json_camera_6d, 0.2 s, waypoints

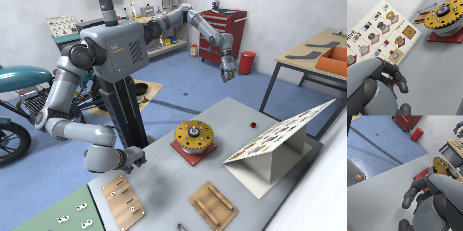R -157 207 659, 6 76 65, 54 -57 62, 8, tips 18 29 108, 25 64 109, 6 44 74, -13 40 67. L 300 -208 953, 5 75 66, -18 -64 75, 8, tips 17 -29 108, 25 -63 109, 6 -44 75, -13 -40 67. Base. Camera 668, -6 -75 -66
{"right": {"position": [-0.157, 0.207, 0.659], "rotation": [-0.841, -0.310, 0.444, 0.538, -0.571, 0.620], "gripper": 0.008, "thumb": [0.018, 0.029, 0.108], "index": [0.025, 0.064, 0.109], "middle": [0.006, 0.044, 0.074], "ring": [-0.013, 0.040, 0.067]}, "left": {"position": [0.300, -0.208, 0.953], "rotation": [-0.983, 0.152, -0.100, -0.175, -0.640, 0.748], "gripper": 0.008, "thumb": [0.017, -0.029, 0.108], "index": [0.025, -0.063, 0.109], "middle": [0.006, -0.044, 0.075], "ring": [-0.013, -0.040, 0.067]}, "base": [0.000, 0.000, 0.000]}

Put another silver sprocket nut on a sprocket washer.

{"right": {"position": [-0.192, 0.241, 0.646], "rotation": [-0.826, -0.325, 0.460, 0.560, -0.563, 0.608], "gripper": 0.009, "thumb": [0.018, 0.028, 0.108], "index": [0.025, 0.063, 0.109], "middle": [0.006, 0.044, 0.074], "ring": [-0.013, 0.040, 0.066]}, "left": {"position": [0.301, -0.208, 0.953], "rotation": [-0.983, 0.152, -0.100, -0.175, -0.641, 0.748], "gripper": 0.008, "thumb": [0.017, -0.029, 0.108], "index": [0.025, -0.064, 0.109], "middle": [0.006, -0.044, 0.074], "ring": [-0.013, -0.040, 0.066]}, "base": [0.000, 0.000, 0.000]}
